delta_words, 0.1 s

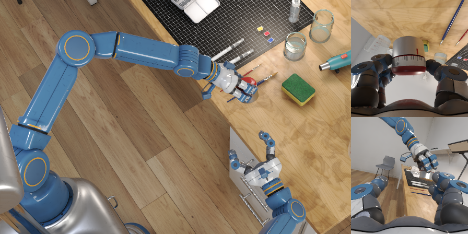R 89 1548 687, -47 -22 86, 88 -22 42, 78, tips 0 -51 116, 15 50 118, -15 50 118. L 84 1526 881, 75 66 -1, -34 39 86, 54, tips 0 39 115, 16 -38 117, -15 -38 117. Camera 2451, -7 89 45, 100 8 0

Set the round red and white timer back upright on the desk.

R right 0 tipaway 0 open 1t500500500i500500500m500500500 L right 30 down 16 near 6 tipaway 8 cw 2 tipleft 3 close 15t500490498i499509498m500508499
